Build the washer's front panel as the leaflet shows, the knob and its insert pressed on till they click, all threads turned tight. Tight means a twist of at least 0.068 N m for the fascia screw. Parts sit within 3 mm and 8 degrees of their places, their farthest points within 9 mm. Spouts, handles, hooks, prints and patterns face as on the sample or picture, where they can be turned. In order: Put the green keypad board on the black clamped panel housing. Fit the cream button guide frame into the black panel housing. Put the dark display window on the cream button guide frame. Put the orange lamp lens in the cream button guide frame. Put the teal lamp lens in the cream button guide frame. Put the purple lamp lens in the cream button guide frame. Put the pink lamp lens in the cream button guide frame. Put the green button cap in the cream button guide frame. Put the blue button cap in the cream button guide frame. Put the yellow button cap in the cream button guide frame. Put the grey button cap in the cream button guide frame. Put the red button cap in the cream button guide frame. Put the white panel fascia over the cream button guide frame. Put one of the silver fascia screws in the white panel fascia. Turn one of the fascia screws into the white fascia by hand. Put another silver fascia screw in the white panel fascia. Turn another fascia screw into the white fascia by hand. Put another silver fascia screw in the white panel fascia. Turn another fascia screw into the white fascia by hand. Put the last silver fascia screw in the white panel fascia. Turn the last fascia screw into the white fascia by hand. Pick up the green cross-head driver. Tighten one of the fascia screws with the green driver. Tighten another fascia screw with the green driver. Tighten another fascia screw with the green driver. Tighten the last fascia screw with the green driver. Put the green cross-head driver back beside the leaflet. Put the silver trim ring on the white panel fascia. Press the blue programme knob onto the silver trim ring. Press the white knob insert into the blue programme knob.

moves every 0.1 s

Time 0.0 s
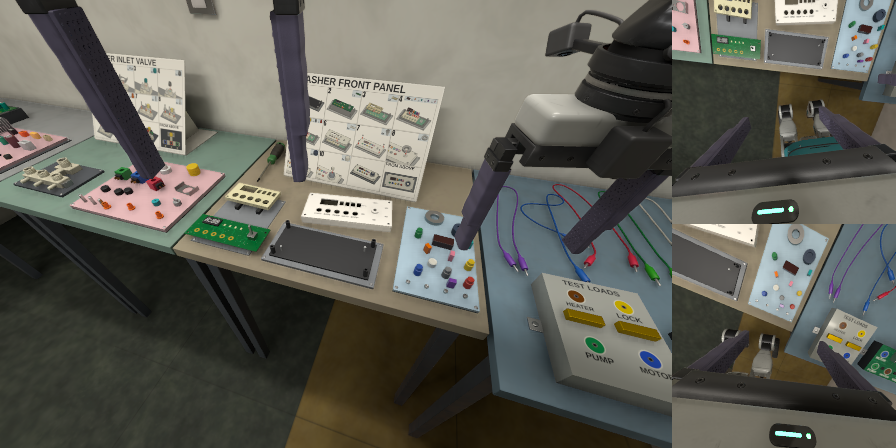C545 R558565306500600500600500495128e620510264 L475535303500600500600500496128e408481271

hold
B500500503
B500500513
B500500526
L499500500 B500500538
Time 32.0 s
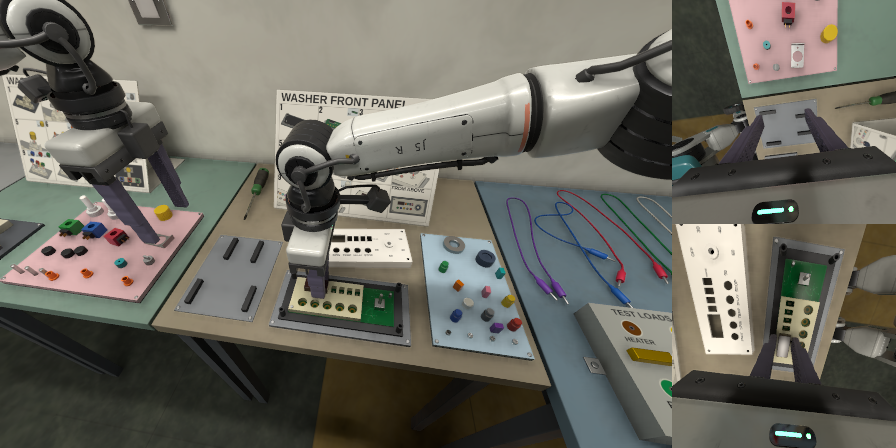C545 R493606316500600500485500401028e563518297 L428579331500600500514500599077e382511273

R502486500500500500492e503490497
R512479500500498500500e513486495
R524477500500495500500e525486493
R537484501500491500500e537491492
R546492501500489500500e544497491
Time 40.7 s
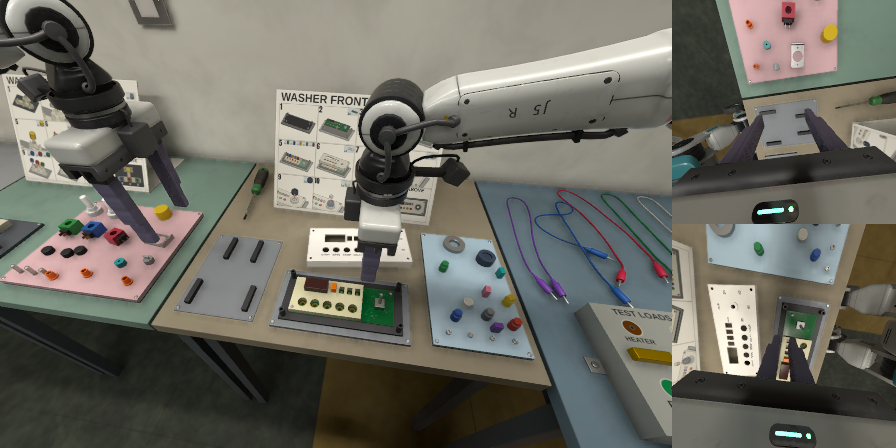C545 R517596317499600501487501401017e586511291 L428579331500600500514500599077e382511273

R552500506e540500482
R552500506499499500500e539503480
R552501506499498500500
R552501506500498499500
R552500506
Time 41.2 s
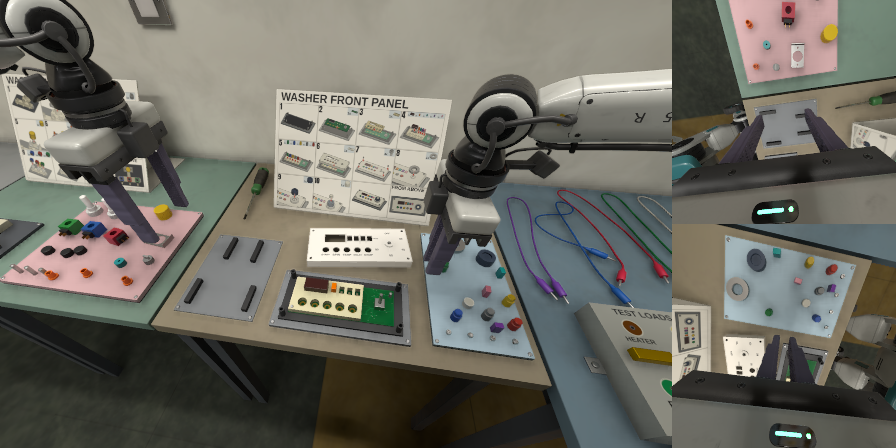C545 R543596320499600500489500401017e607513279 L428579331500600500514500599077e382511272

R551500506500499499500
R551500507
R550501507500498500500e522505477
R548501506
R539503504500499499500
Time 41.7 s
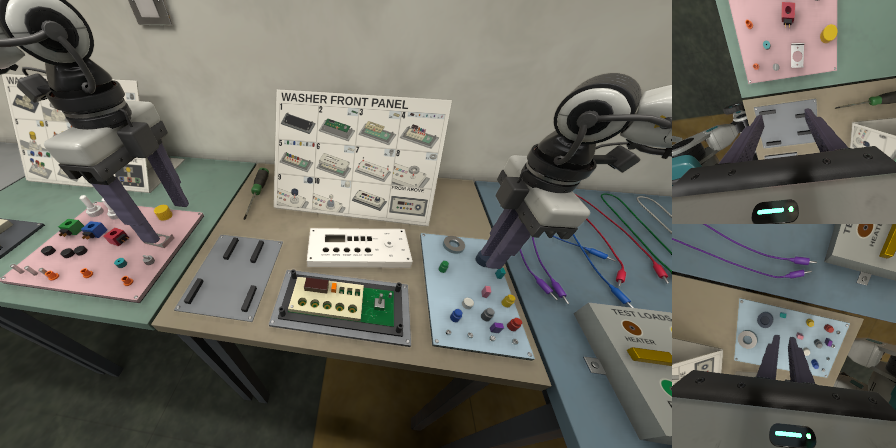C545 R573596324499600500492500400017e621517266 L428579331500600500514500599077e382511273

R530506503
R518508503
R508508501
R502505500
hold
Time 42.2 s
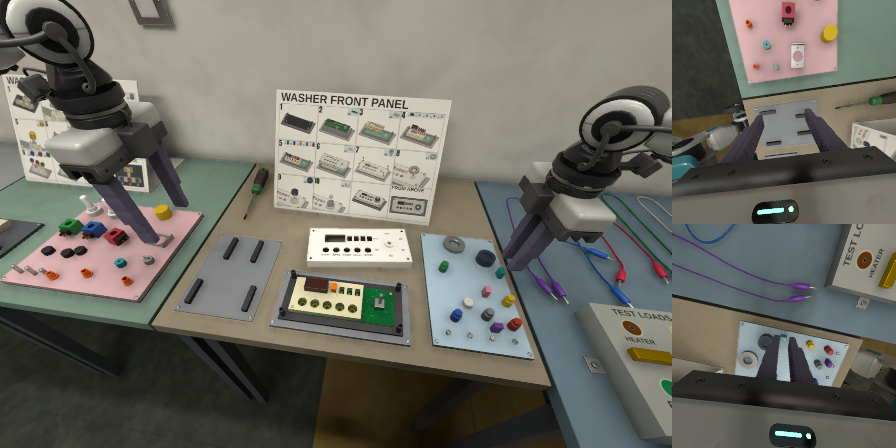C545 R582600325500600500493500400017e624520263 L428579331500600500514500599077e382511273

hold
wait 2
R499505500
R499510500
R500514500
R500515500
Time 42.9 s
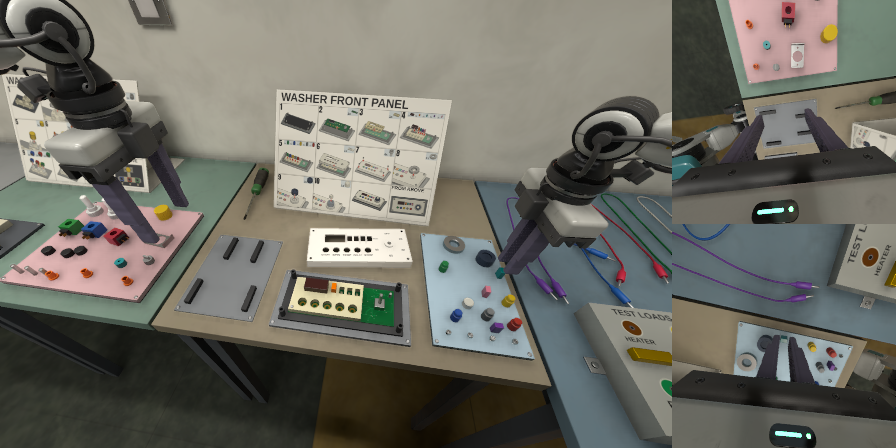C545 R582603325500600500493500400017e624521264 L428579331500600500514500599077e382511273

R500512500
R500508500
R500504500
hold
R500500500
R500500500500500500493
hold
R500501500
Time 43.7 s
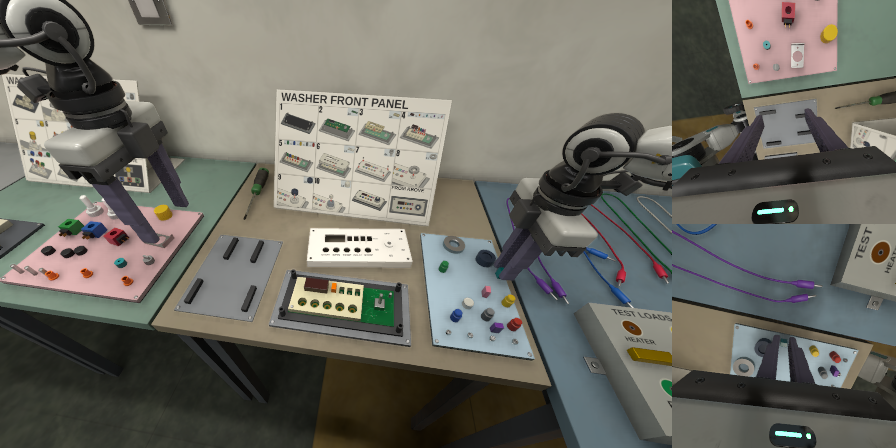C545 R582607325500600500493500400017e624523264 L428579331500600500514500599077e382511273

hold
R500500500
hold
hold
R500500500500500500497
R500500500500500500497
R500500500500500500497
R500500500500500500506
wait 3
R500493500
R499483500
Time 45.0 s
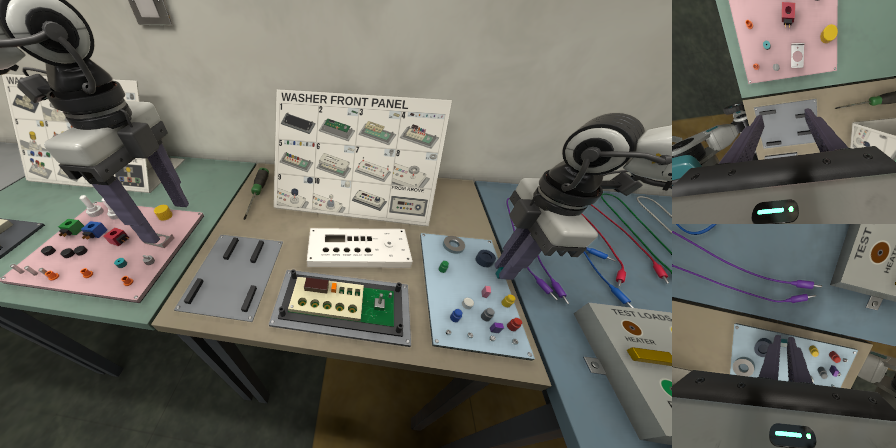C545 R582607325500600500493500400013e624523264 L428579331500600500514500599077e382511273

R492471499
R483465498e494483502
R467473496e488482510
R454486493499502500500e482486518
R447495493e478489522
